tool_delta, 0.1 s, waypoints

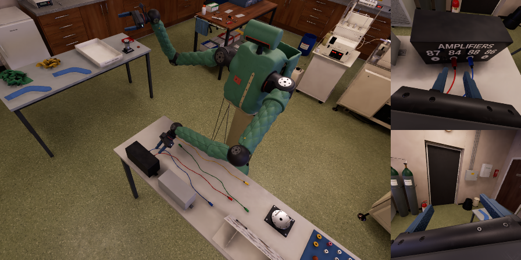R -420 603 1417, -88 7 -46, -46 -33 82, 110. L -168 1241 878, -59 71 -38, -53 1 85, 36. Base. Camera 1326, 6 75 66, 100 -8 0

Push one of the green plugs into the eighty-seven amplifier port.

R499501501 L495499488492499508500 B500500500
